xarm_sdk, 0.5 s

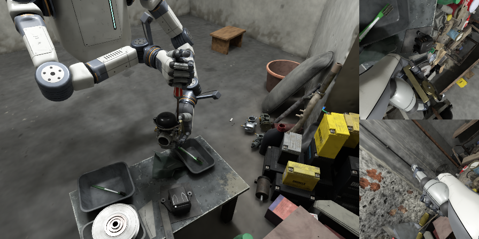R 475 137 633, 67 74 -4, 74 -67 2, 0, tips 66 94 80, 22 42 71, 5 41 72, -11 37 70, -29 45 73. L 440 65 402, 47 -84 25, -30 12 95, 50, tips 12 -13 125, 23 -70 125, 5 -87 125, -17 -84 121, -26 -74 109. Camera 901 -217 916, -64 42 -64, 56 83 -2
right.set_servo_cartesian([474.6, 137.4, 632.8, 150.1, -87.1, 77.8])
right.set_gripper_position(0)
right.move_thumb(66.4, 94.4, 79.7)
right.move_index(22.0, 42.2, 70.7)
right.move_middle(4.9, 40.9, 71.5)
right.move_ring(-11.4, 37.3, 69.6)
right.move_little(-28.9, 45.2, 73.4)
left.set_servo_cartesian([439.9, 65.5, 401.9, 75.1, -11.4, 32.4])
left.set_gripper_position(445)
left.move_thumb(12.2, -13.0, 124.5)
left.move_index(22.7, -69.9, 125.0)
left.move_middle(5.4, -86.6, 125.3)
left.move_ring(-17.0, -84.2, 121.0)
left.move_little(-26.1, -73.8, 109.1)

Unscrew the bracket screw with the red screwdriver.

right.set_servo_cartesian([491.3, 120.3, 628.3, 158.0, -87.4, 51.5])
right.move_thumb(64.2, 95.6, 79.9)
right.move_index(22.2, 43.3, 66.9)
right.move_middle(5.3, 42.2, 67.3)
right.move_ring(-11.4, 38.2, 66.0)
right.move_little(-29.0, 45.3, 72.5)
left.set_servo_cartesian([442.5, 67.0, 404.2, 74.5, -11.2, 40.6])
left.set_gripper_position(314)
left.move_thumb(15.9, -40.4, 119.7)
left.move_index(20.3, -55.5, 121.1)
left.move_middle(5.4, -69.8, 122.1)
left.move_ring(-9.5, -76.9, 120.2)
left.move_little(-33.8, -73.0, 109.6)
